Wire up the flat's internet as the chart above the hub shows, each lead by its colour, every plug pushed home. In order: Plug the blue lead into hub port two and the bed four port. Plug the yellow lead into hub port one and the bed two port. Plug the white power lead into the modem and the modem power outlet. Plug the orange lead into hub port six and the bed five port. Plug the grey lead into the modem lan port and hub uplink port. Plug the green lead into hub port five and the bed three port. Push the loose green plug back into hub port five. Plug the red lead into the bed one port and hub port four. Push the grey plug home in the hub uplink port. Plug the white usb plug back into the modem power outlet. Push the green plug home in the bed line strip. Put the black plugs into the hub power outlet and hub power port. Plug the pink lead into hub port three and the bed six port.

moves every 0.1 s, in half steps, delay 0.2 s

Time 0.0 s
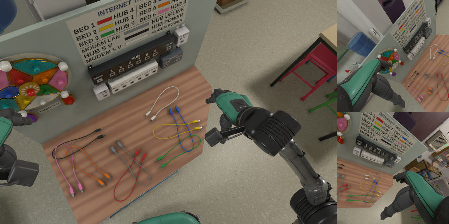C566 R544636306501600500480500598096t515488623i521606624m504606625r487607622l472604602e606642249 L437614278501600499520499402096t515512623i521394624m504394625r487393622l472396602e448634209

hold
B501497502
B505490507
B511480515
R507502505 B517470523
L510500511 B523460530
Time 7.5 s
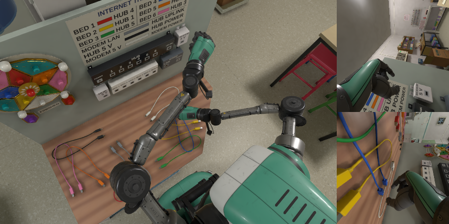C566 R538767371470561573407497464017t515525624i515569625m506544575r490540566l478539560e654708349 L541655389485538591432563463017t515476624i515431625m506456575r490460566l479461559e483665268

L481436440549528493500
L460438433552524496500
L436446425553520500500
L417456419554514506500
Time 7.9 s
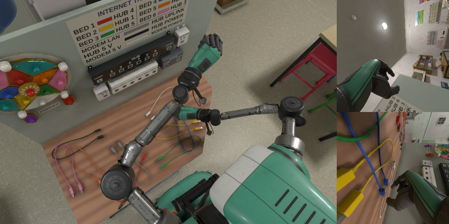C566 R538767371470561573407497464017t515525624i515569625m506544575r490540566l478539560e654708349 L543641378509506599431572502017t515476624i515431625m506456575r490460566l479461559e474690269

L403470418552508512500
L394488417549502517500
L393506419542496522500
L391520423535490529500
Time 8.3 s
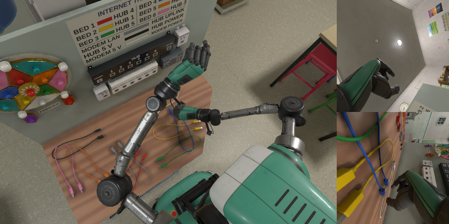C566 R538767371470561573407497464017t515525624i515569625m506544575r490540566l478539560e654708349 L528632361519471594428560533017t515476624i515431625m506456575r490460566l479461559e470708261

L392534427527486534500
L393546433522484539500
L395556437514482540500
L398564441507480544500
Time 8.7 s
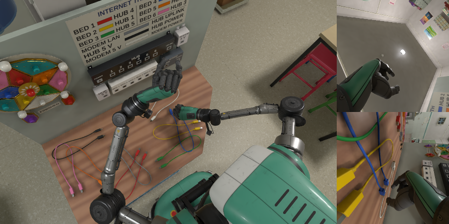C566 R538767371470561573407497464017t515525624i515569625m506544575r490540566l478539560e654708349 L506638345522455587414534539017t515476624i515431625m506456575r490460566l479461559e463714244

L402568442499478545500
L402570442495478545500
L404570442488476544500
L404568442482476543500
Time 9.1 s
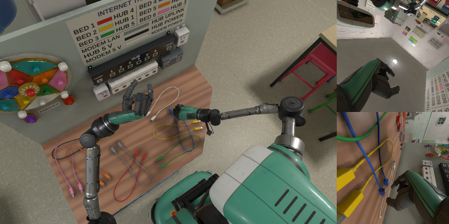C566 R538767371470561573407497464017t515525624i515569625m506544575r490540566l478539560e654708349 L486651332523459588404504527017t515476624i515431625m506456575r490460566l479461559e459711224

L408564437478476540500
L409564435475478538500
L415556434473478536500
L424548437473480532500
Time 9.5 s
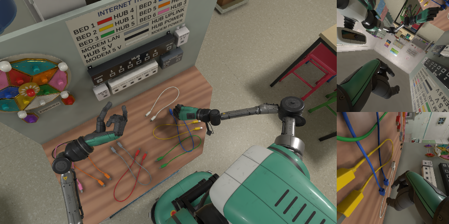C566 R538767371470561573407497464017t515525624i515569625m506544575r490540566l478539560e654708349 L467667320517478596403477512017t515476624i515431625m506456575r490460566l479461559e460704205

L439536444476484526500
L451526455479486519500
L467516469486490514500
L486506486
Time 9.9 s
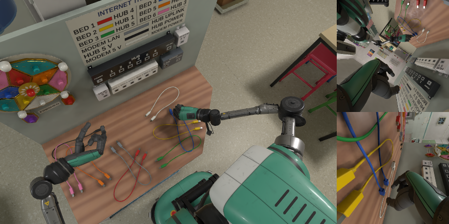C566 R538767371470561573407497464017t515525624i515569625m506544575r490540566l478539560e654708349 L452677307507498600409458506017t515476624i515431625m506456575r490460566l479461559e463698195

L497500496
hold
hold
hold
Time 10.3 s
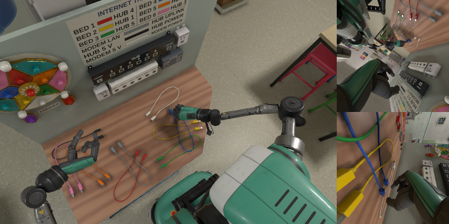C566 R538767371470561573407497464017t515525624i515569625m506544575r490540566l478539560e654708349 L448678304504503600411454505017t515476624i515431625m506456575r490460566l479461559e463697194

hold
hold
L502498500
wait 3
R502512500500502500500 L500500500
R504524501502504500500
R504530501502506500500
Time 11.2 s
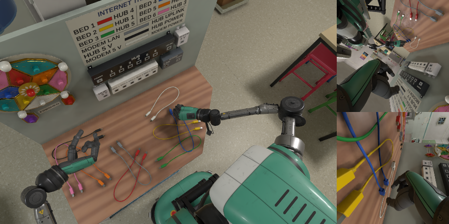C566 R538768371470561573407497465017t515525624i515569625m506544575r490540566l478539560e654709349 L449678304504502600411454505017t515476624i515431625m506456575r490460566l479461559e463697194

R504528501
R502524500500504500500
R502518500t500504500i500497500
Rt500506500i500495500
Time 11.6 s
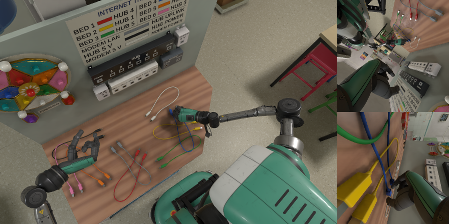C566 R539774371473561574405497468017t515525624i515569625m506544575r490540566l478539560e653713348 L449678304504503600411454505017t515476624i515431625m506456575r490460566l479461559e463697194

hold
R500502500t501505500i500495500
Rt501505500i500495500
Rt502505500i501495500
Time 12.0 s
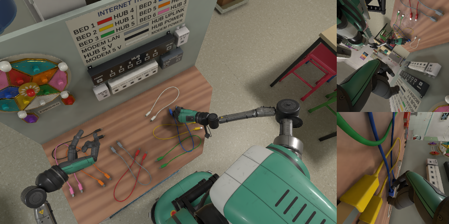C566 R539775371473561575405498468009t513530625i515564625m506544575r490540566l478539560e653713348 L449678304504502600411454505017t515476624i515431625m506456575r490460566l479461559e463697194

Rt502505500i501494500
Rt502505500i501494500
R500502500500500500500t501505500i501493500
Rt501501499
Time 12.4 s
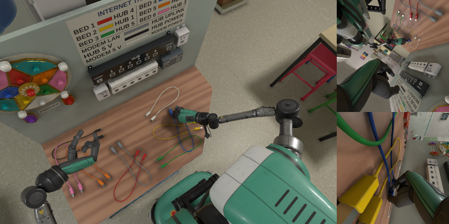C566 R539775371473561575405497468003t514534625i516560626m506544575r490540566l478539560e653713348 L449678304504502600411454505017t515476624i515431625m506456575r490460566l479461559e463697194

Rt502512496i502486495m500500498r500501499l500500499
Rt503523491i504476489m500500497r500500497l501500497
Rt504531486i506470484m500500497
Rm500500497r500500497
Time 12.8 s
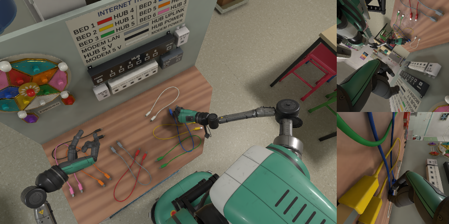C566 R539774371473560575405497468000t514536624i516558626m506544573r490540565l478539559e653713348 L449678304504502600411454505017t515476624i515431625m506456575r490460566l479461559e463697194

R504502499498500500500t505529487i504470484m500500497r500500497l501500498
R504474499499496506500m500500497l501500498
R504444501498490514500t507529487m500500497r500500497l500500498
R505432503498480527500t506522491i504477490m500500497l500500498
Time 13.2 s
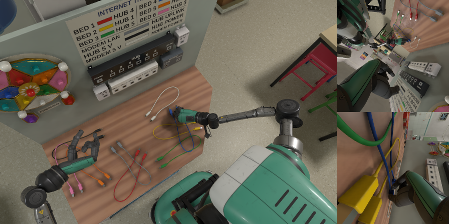C566 R539773371471560574406495467000t512537624i516557626m506544569r490540561l479539556e654713348 L448678304504503600411454505017t515476624i515431625m506456575r490460566l479461559e463697194

R505438503495472535500t506514496i502485495m500500497r500501497l500500498
R507454503495472531500t506517494i503483493m500500497l500501498
R502468502494478525500t506520492i504479491m500500497r500501498l500501498
R500474502495482521500t504524491i504477490m500500497l500501498
